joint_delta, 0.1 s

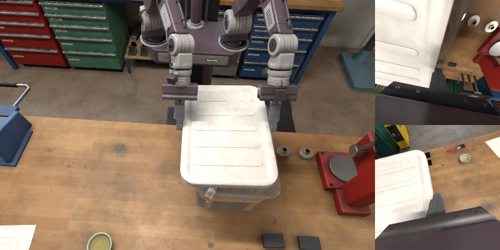R joints -22 31 81 -19 35 34, 605 -24 294, 58 3 -81, 1 -100 -3, 0. L joints 12 24 89 8 31 -17, 597 285 309, 58 6 -81, -3 100 5, 0. Torso joints 757. Camera 1078 18 993, -57 -2 -82, -6 100 2

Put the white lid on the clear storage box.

R470525479480496544500 L528521489541492441500
